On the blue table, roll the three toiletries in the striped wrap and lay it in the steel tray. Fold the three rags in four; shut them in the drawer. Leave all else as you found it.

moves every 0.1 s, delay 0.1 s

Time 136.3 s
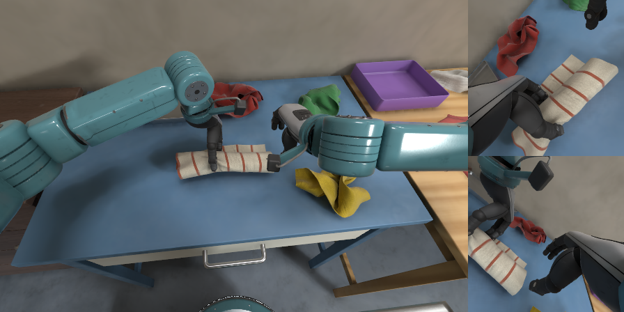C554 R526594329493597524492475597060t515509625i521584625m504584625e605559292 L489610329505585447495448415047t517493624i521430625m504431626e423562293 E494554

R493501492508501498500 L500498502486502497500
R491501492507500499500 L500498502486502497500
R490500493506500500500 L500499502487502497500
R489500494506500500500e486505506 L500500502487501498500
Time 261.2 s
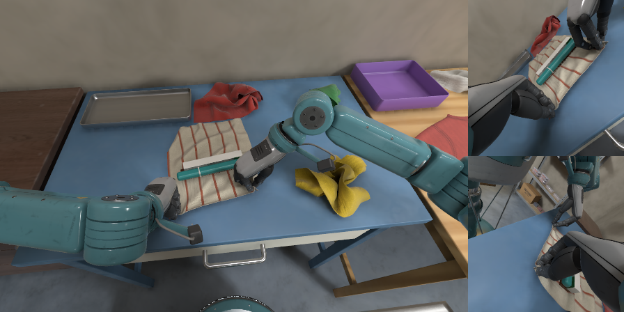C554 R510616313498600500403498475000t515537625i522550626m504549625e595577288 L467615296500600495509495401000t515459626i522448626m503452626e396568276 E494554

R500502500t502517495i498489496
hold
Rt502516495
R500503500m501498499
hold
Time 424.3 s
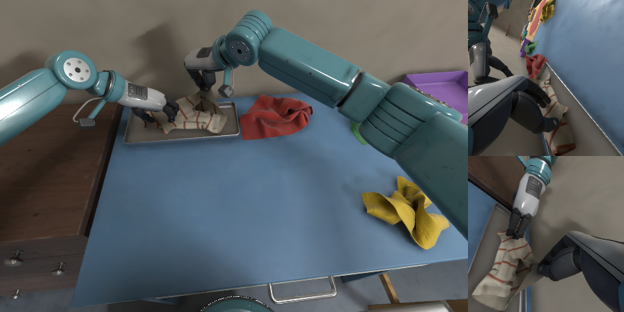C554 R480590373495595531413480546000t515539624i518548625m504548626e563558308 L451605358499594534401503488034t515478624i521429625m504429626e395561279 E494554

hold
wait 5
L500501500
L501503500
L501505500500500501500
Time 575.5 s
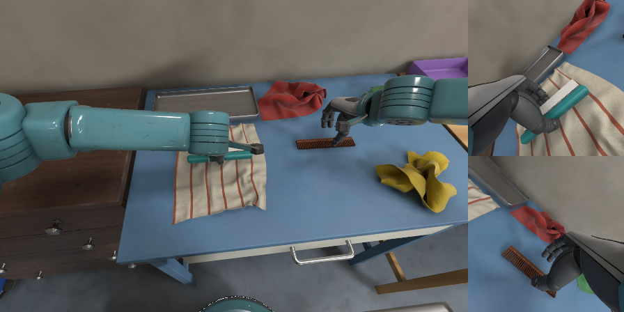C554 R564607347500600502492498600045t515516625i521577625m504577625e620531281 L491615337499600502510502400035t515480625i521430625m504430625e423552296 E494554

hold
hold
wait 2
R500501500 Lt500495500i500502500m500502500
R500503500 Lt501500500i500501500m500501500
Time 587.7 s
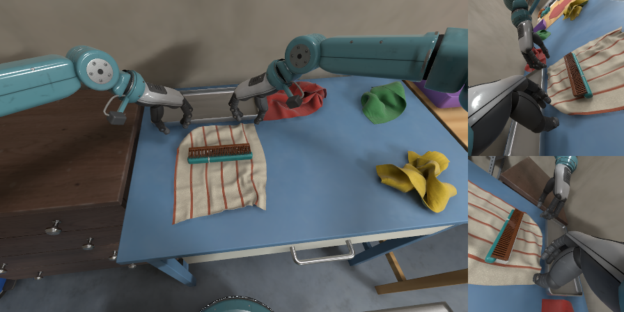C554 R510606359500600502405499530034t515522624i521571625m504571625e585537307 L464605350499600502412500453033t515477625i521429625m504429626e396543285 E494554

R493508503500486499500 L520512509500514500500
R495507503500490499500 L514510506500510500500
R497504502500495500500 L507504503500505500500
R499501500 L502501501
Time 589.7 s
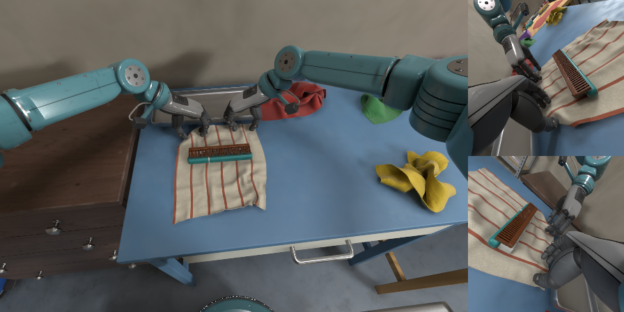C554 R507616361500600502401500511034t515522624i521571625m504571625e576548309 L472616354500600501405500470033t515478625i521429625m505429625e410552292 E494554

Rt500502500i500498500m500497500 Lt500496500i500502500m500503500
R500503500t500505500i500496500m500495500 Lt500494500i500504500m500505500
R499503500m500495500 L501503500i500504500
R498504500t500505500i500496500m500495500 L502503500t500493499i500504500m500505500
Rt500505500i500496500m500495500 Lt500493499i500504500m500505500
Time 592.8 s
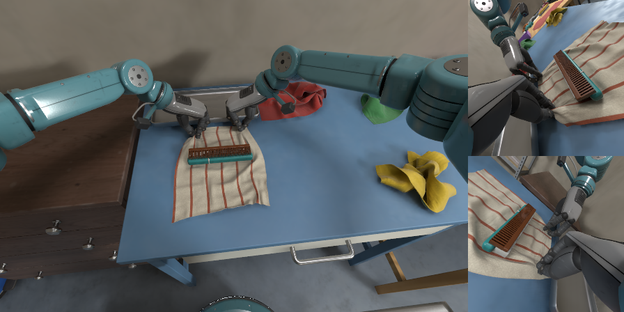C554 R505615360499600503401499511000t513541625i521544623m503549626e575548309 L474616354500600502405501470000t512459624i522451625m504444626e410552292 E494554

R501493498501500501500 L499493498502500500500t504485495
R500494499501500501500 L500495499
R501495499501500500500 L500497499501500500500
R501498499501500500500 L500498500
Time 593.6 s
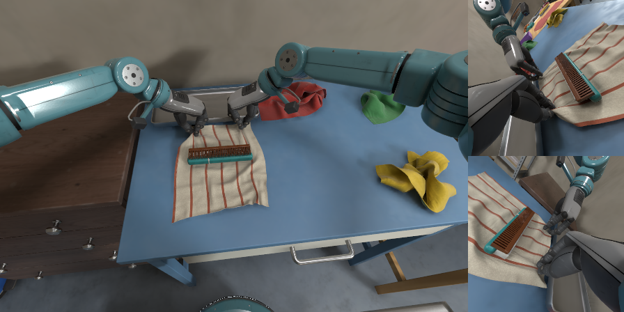C554 R506612359498600505401498511000t513541625i521548625m504550626e579546308 L473612354500600506405502470000t512459625i522451625m504446625e407550291 E494554

hold
hold
Rt502502499
hold
hold
Rm500499499
hold
Rt502503499
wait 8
Ri501503500
Rt501502499
hold
hold
Rt502503499m501499500
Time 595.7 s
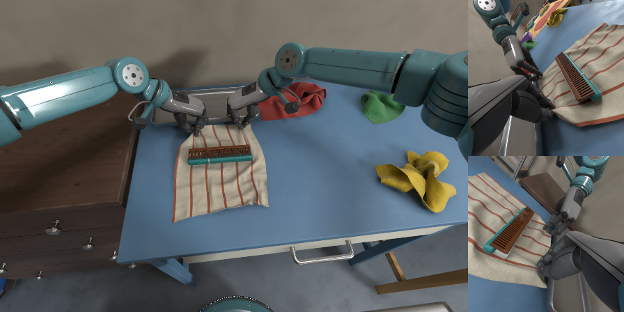C554 R506612359498600505401498511000t512541624i522547625m504550625e579546308 L473613354500600505405502470000t512459625i522451625m504446625e407550291 E494554

Rt502504499i501503500
hold
hold
Rt501503499
hold
Ri501504501
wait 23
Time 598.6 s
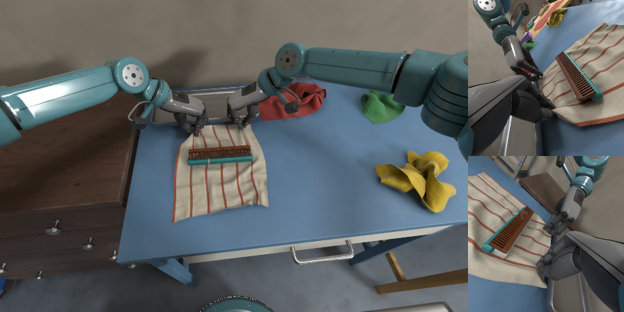C554 R506612359498600505401498511000t512541624i522547625m505550625e579546308 L473613354500600505405502470000t512459625i522451625m504446625e407550291 E494554

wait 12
Rt501502499
hold
Rt501503499
hold
R500499498501499500500t501503499 L500499499501501500500
R500497496503499500500 L501498497503501500500
R500495494506498501500 L501496494506502500500
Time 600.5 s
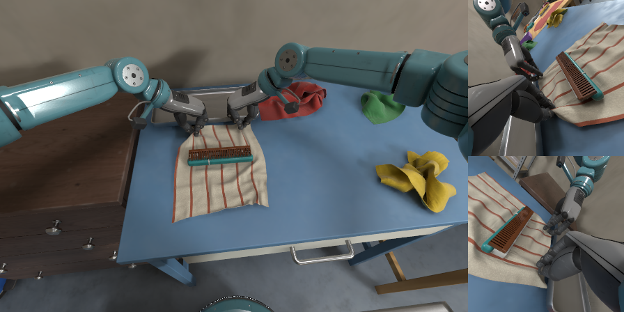C554 R506612359498600506401498511000t512540624i522547625m505550625e579546308 L473612353500600506405502470000t512459625i522451625m504446625e407550290 E494554

R500493491508496501500 L501495491508504500500
R500492490509496501500 L502494491509504501500
R500492490509496501500 L502494491509504501500
R501493489510497501500e514486496 L501494491510502501500
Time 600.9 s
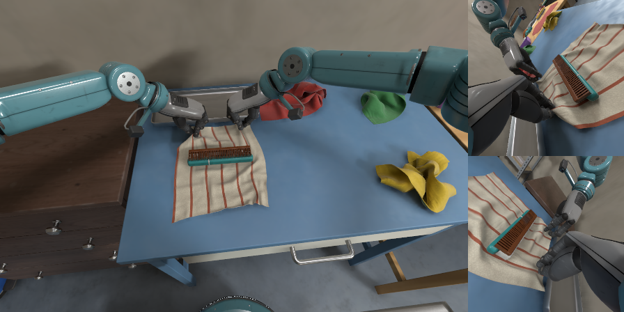C554 R506609356497599516400496506000t512540624i522547625m505550625e584543307 L474610351500599517403504475000t512459624i522451625m504446625e402549288 E494554

R501493489511499501500 L501495490511501501500
R501493489511500501500 L501495490511500501500
R501493489511500501500 L501495491511500501500e489493493
R501494488511500501500 L501496490511500501500
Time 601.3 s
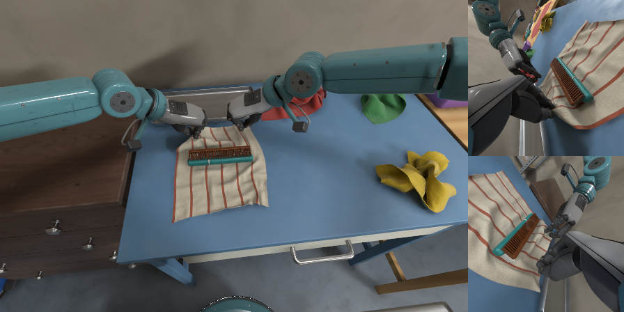C554 R506606352495595531400494503000t512540624i522547625m505550625e590536305 L474608347499595532403506477000t512459624i522451625m504446625e397546285 E494554

R501495487511500501500 L501496489511501501500
R501497487511500501500 L501497489512501501500
R501497487512500501500 L502498490512500501500
R502497487512500501500 L501498490512500502500
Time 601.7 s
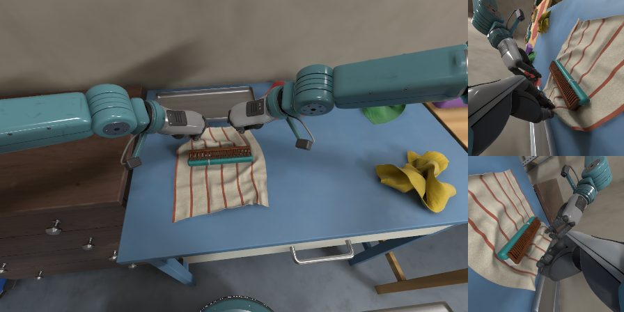C554 R506604347494588546400492502000t512540624i522547625m505550625e595535302 L474606344498588547403509480000t512459624i522451625m504446625e392548281 E494554

R502497488512500502500 L501498489512500502500
R501499488512500502500 L501499489512500501500
R501500487512500501500 L501501490512500501500
R501502487512500501500 L501502490512500501500
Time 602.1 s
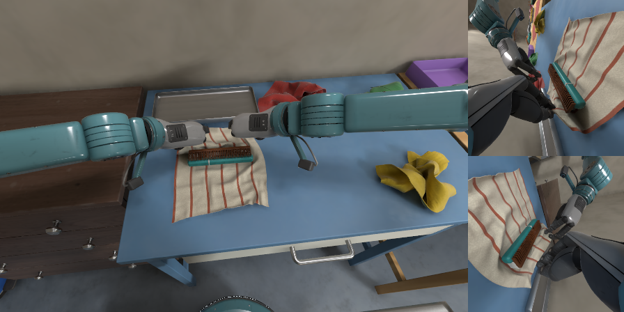C554 R507603342492579561401490500000t512540624i522547625m505550625e602546298 L475605339496578562402511481000t512459624i522451625m504446625e389555276 E494554

R501504488512500501500 L501503489511500501500
R502506488512500501500 L501504490511500502500
R502506488512500501500 L501505490512500502500
R501506489511500501500 L501504491511500501500
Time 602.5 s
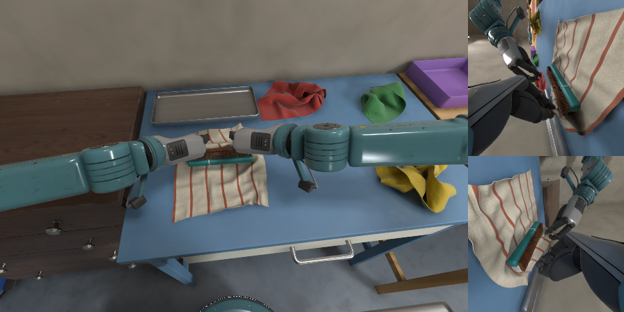C554 R507603337491567574401488498000t512540624i522547625m505550625e605556293 L475606336495567574402512483000t512459624i522451625m504446625e387564271 E494554

R501504492508500501500 L501503493508500501500
R500503495505500500500 L500502496505500500500
R500501498502500500500 L500501498502500500500e500501499
hold
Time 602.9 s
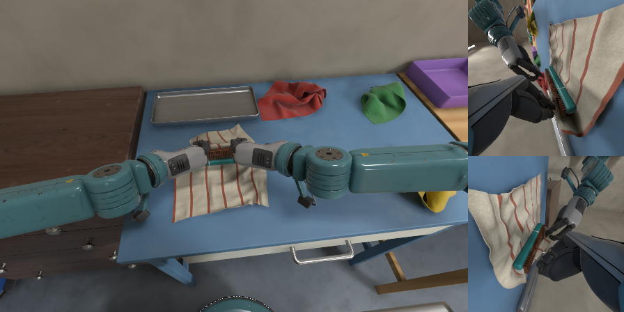C554 R508605334491558581401488497000t512540624i522547625m505550625e606563289 L475607333495557582402513484000t512459624i522451625m504446625e387570266 E494554

hold
hold
hold
hold
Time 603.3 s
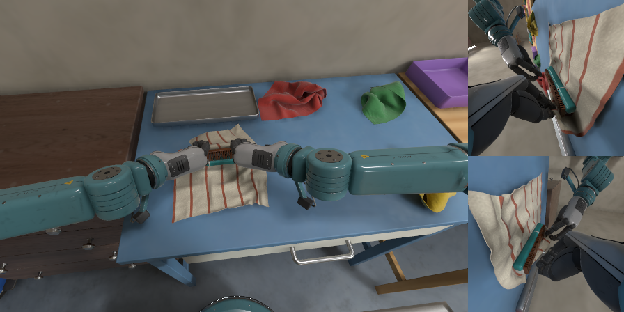C554 R507605334490557581401488497000t512540624i522547625m505550625e606563289 L475607333494557582402513484000t512459624i522451625m504446625e387570266 E494554

R500499503497500500500t501502499i501505501
R500497506493501501500t501495500i502511502m499507500
R500494509489502502500t500485500i501521502m500512500
R500493512486503502500t500481500i501524501m500514500
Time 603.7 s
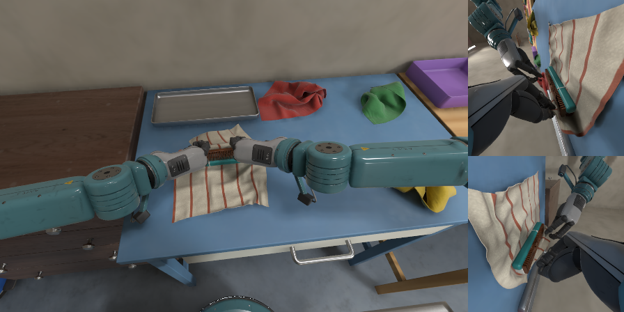C554 R507604335491563577401487499000t513538623i523552626m504554625e606561290 L475607333494557582402513484000t512459624i522451625m504446625e387570266 E494554

R500493513484503501500t500485500i500514499m500514500e494474514
R499495514484503501500t501493500i499508498e492473514
R497498514484503501500i499502499
R496500514483503500500t501500500
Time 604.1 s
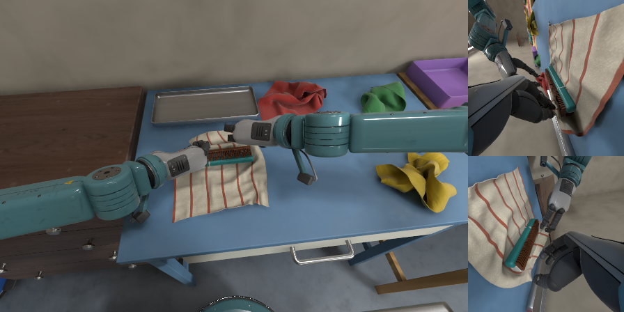C554 R507603341492578562401485506034t513521624i523571626m504569625e604552295 L475607333494557582402513484000t512459624i522451625m504446625e387570266 E494554

R496501514483503500500i499500500
R495500514484503500500t501501500
R496500514484503500500t501501501
R496501515484503500500i500499500
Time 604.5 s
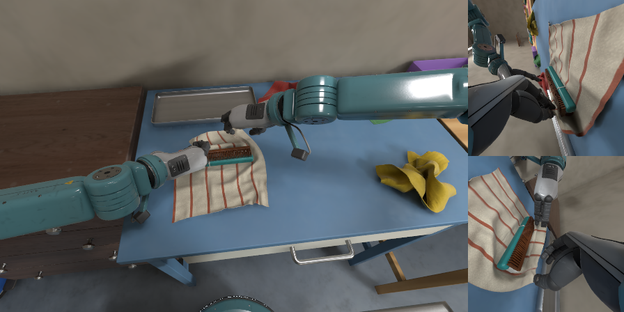C554 R505603346494591542402487514034t514522624i522572625m504570625e598542300 L475607333494557582402513484000t512459624i522451625m504446625e387570266 E494554

R495503515484504500500t501501500i499499500
R493506516484504499500
R492510517484505499500
R491513516485505498500
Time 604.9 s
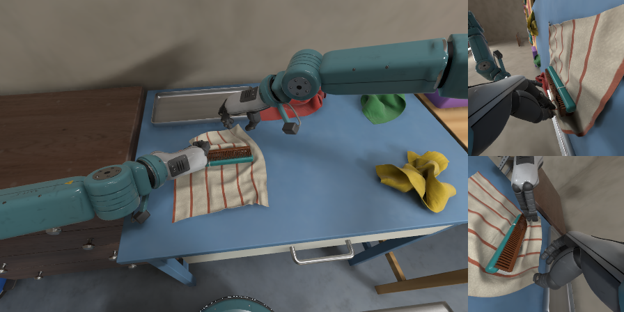C554 R503605352497598520403492522032t515523624i521571625m504570625e589536305 L475607333494557582402513484000t512459624i522451625m504446625e387570266 E494554

R492512513488504498500
R494509509491503499500
R497505505495502500500
hold
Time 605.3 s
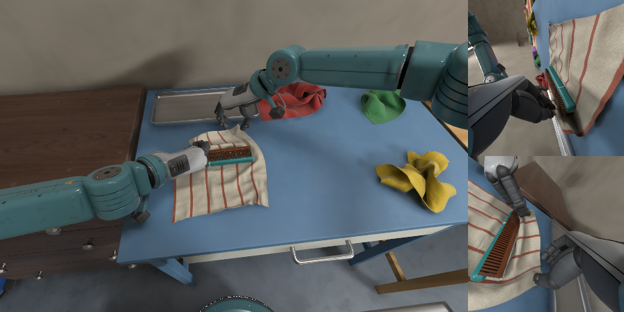C554 R500610356499600504404498528032t515523624i521571625m504570625e579542308 L475607333494557582402513484000t512459624i522451625m504446625e387570266 E494554

hold
hold
R500502500500497500500 L500500501
R500504500500493499500 L501500501
R499507500501488499500 L501499502
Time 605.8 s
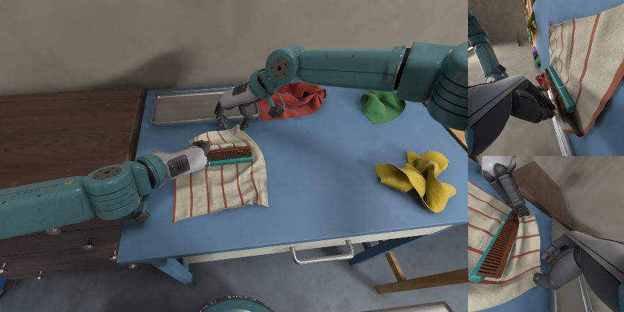C554 R500610357499600503404498527032t515523624i521571625m504570625e579543308 L475607333494557582402513484000t512459624i522451625m504446625e387570266 E494554

R498509500501485499500e489511501 L501499503
R499509501500487499500e488509501 L501500504
R499507501500491500500 L501500504499500500500
R500506500500495500500 L501499503497500500500
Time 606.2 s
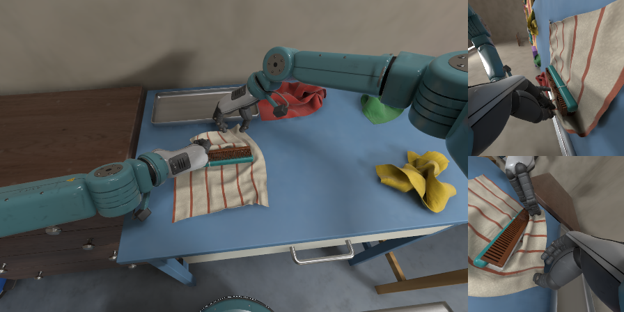C554 R500614357500600504400500508032t515523624i521571625m504570625e574547309 L476606334494557582402513484000t512459624i522451625m504446625e388570267 E494554

R500506500 L502499503497500500500
R500504500 L501500503497500500500
R500503500 L500500503
R500502500
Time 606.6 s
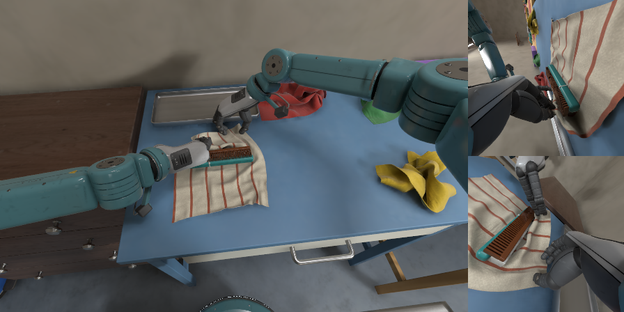C554 R500616357500600504400500504032t515523624i521571625m504570625e573549309 L476606335494561579402512484000t512459624i522451625m504446625e388568269 E494554

Rt500502500i500498500
Rt500506499i500496499m500498499
Rt501509498i500493498m500497499
Rt501507499i500494499
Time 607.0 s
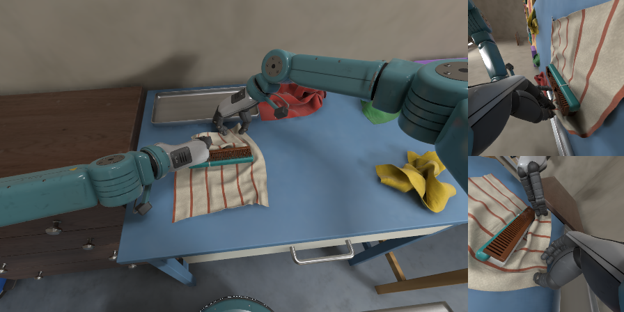C554 R500616357500600504400499504029t515525624i521569625m504570625e573550309 L476606336494561579402512484000t512459624i522451625m504446625e388567270 E494554

Rt500502500i500498500
R499501500t500505499i500497500m500497500
R498503500t500508498i500494499m500496500
R498503500m500496500
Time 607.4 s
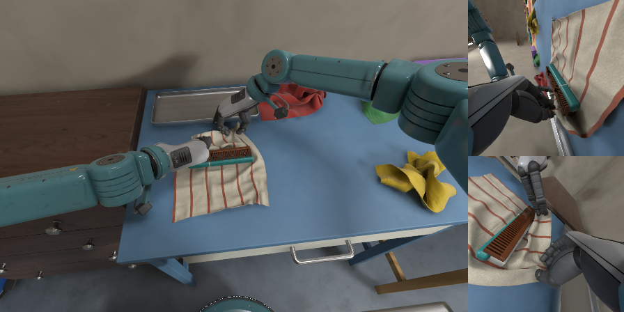C554 R500616357500600504400500504019t516531623i521564624m504567624e573550309 L476606336494561579402512484000t512459624i522451625m504446625e388567270 E494554

R499504500t500506499i500495499m500496500
R499504500i500496499
R498504500t500503500i500496500m500497500
R498504500t500503500i500496500
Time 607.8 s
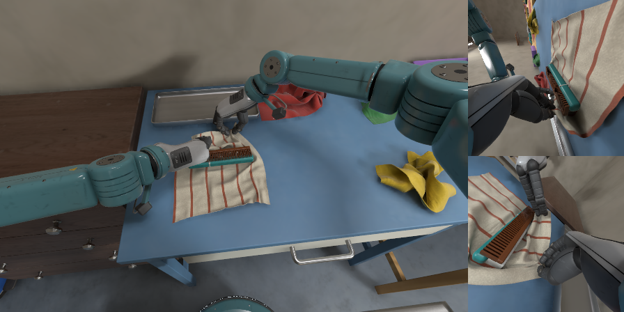C554 R499617357499600504400499504005t516540621i521558623m504561624e572550309 L476606336494561579402512484000t512459624i522451625m504446625e388567270 E494554

R499504500t500503500m500498500
R499504500t500504499i500497499m500498500
R499505500t500505499m500497500
R498505500i500497500
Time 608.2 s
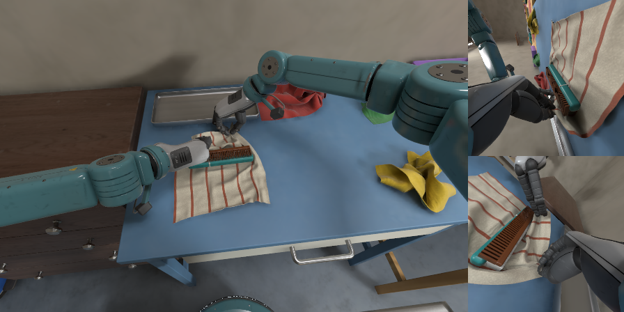C554 R498617357499600504400499504001t516541622i521555623m504558624e571550309 L476606336494561579402512484000t512459624i522451625m504446625e388567270 E494554

R498504500
R498505499t501506498i500496499m500498500
Rt501507498i500496499
R499504499
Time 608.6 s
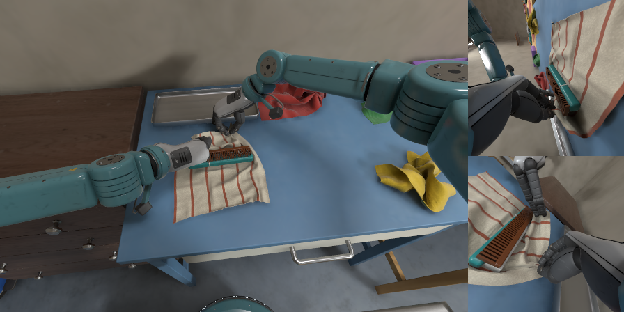C554 R497616357500600504400500504000t516540622i521554623m504556624e570550309 L476606336494561579402512484000t512459624i522451625m504446625e388567270 E494554

Rt501508498m500498500
R499505499i499495498
Rt501509497
Rm500498499
R500505500i500494498
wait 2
R500504499500500500500
R501502499500500501500
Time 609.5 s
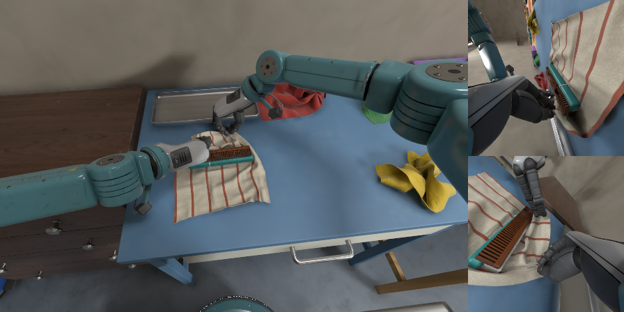C554 R497616357500600504400500504000t516540623i521554624m504554624e570550309 L476606336494561579402512484000t512459624i522451625m504446625e388567270 E494554

R502500498500500502500
R503497498500500502500
R504494497503500502500
R504492496505500502500
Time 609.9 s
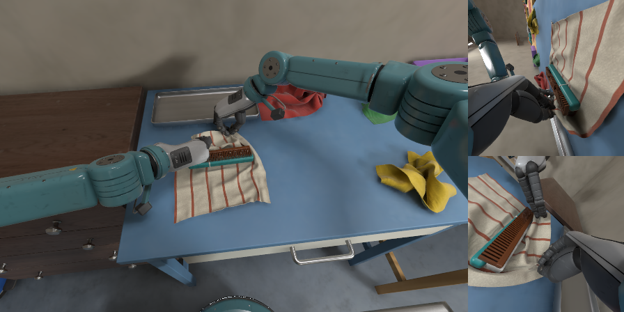C554 R497616356498600504400497504000t515541622i521554624m504554624e572550309 L476606336494561579402512484000t512459624i522451625m504446625e388567269 E494554

R505493494508500501500
R505493493510500500500
R506492493510500500500
R506493493509500501500
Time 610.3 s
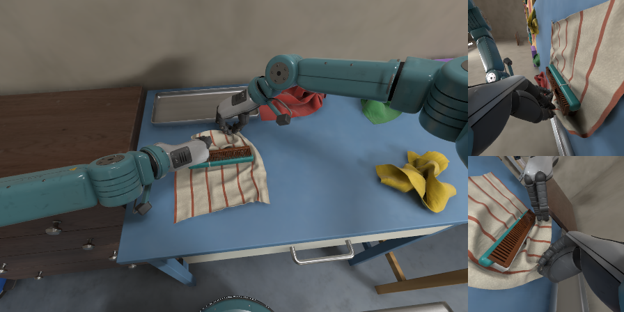C554 R499613354496599515400496504000t515541622i521554624m504554624e580547308 L476606336494561579402512484000t512459624i522451625m504446625e388567270 E494554

R505494494508500501500
R503496495506500500500e508488498
R501498497503500500500
R500499499
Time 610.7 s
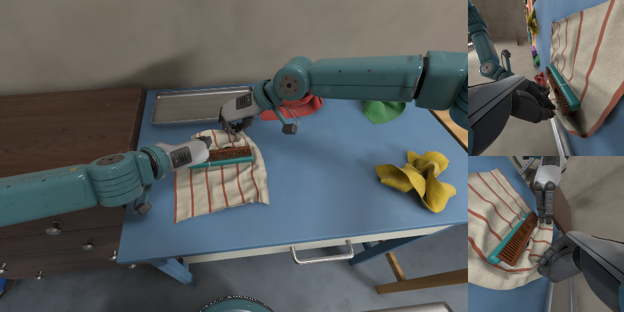C554 R501610352496596527400495503000t515541622i521554624m504554624e586542306 L476606336494561579402512484000t512459624i522451625m504446625e388567270 E494554

hold
hold
hold
R501499499502500500500 L500500500499500499500
R502497497505500500500 L500499500
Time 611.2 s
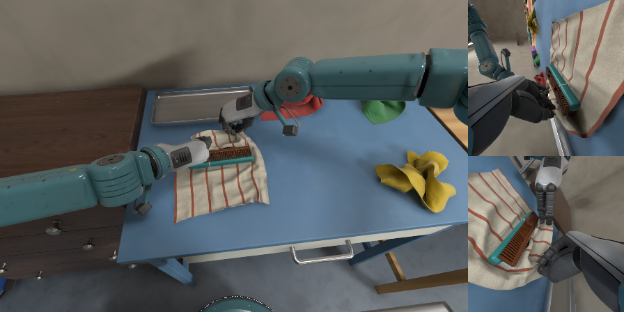C554 R501610352496596527400494503000t515541622i521554624m504554624e586541306 L476606336494561579402512484000t512459624i522451625m504446625e388567270 E494554

R503495494508500501500 L499498500499500500500
R503494492510500501500
R503494491510500501500 L499499499499500500500
R504493492510500501500 L499499499498500500500
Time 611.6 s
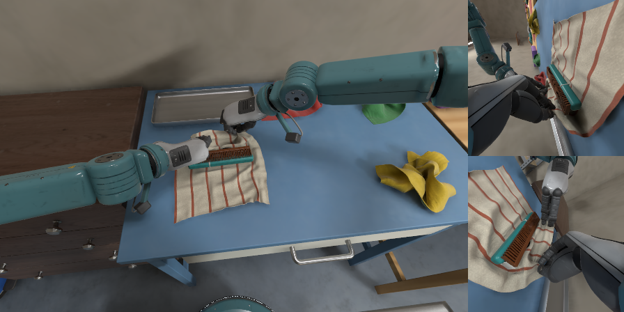C554 R502608350495593537400493503000t515541622i521554624m504554624e589539305 L476606336495562578402512484000t512459624i522451625m504446625e388567270 E494554

R504493492511500501500 L499498500
R504495492511500501500 L499498500499500500500
R503496491511500501500 L499498499
R503497490511500501500 L500498498
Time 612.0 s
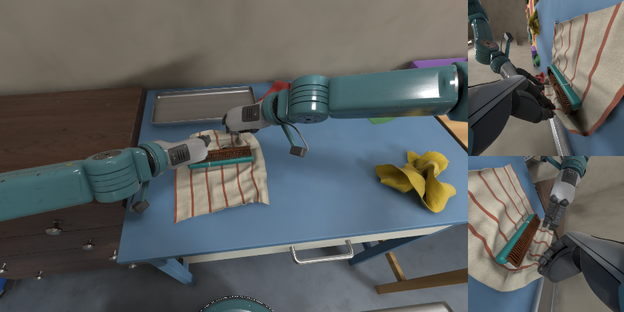C554 R504605347494586551400492502000t515541622i521554624m504553623e596543302 L476605335495564577402512483000t512459624i522451625m504446625e388565270 E494554

R504498490511500501500 L500498498
R504498490511499501500
R504498489511499501500 L499499499
R503499489511500501500 L499499498
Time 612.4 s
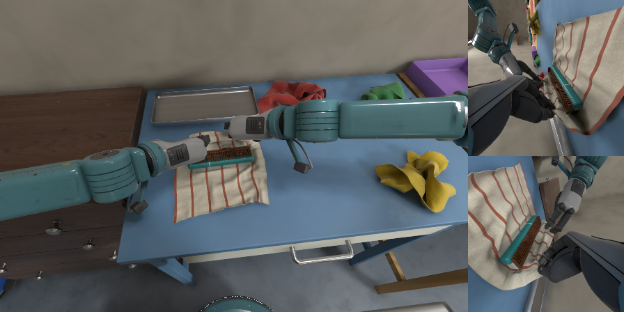C554 R505603343492576564401490500000t515541622i521554624m504553623e601551297 L476604335495564577402512484000t512459624i522451625m504446625e387565270 E494554

R503499492509500501500 L499499498
R502499494506500501500 L500499499
hold
R500500499501500500500
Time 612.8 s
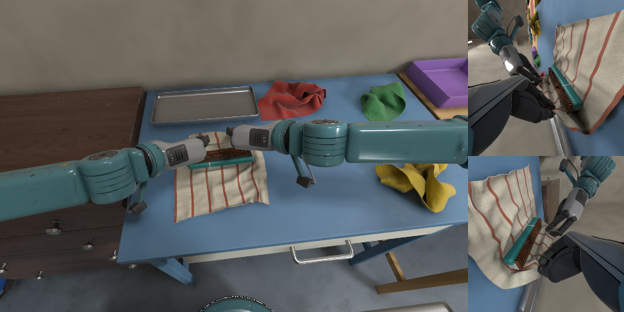C554 R506602340491567573401489498000t515541622i521554624m504553623e604557293 L475604334495564577402512483000t512459624i522451625m504446625e387565270 E494554

R500500500
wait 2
R501501498501500500500 L500500498
R501501496503500500500 L500501496502500500500
R501502493504500500500 L500501494504500500500
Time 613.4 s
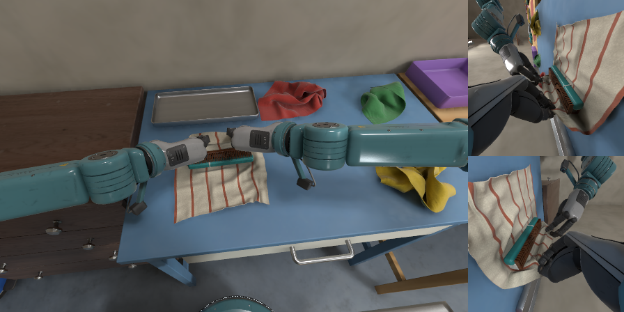C554 R507603340491566574401488498000t515541622i521554624m504553623e605558292 L476604334495564577402512484000t512459624i522451625m504446625e387565270 E494554

R501502491505500501500 L500501492505500501500
R502502490506500501500 L500502492505499501500
R502503490506500500500 L500502492504499500500
R502504491505500500500 L501503492504500500500
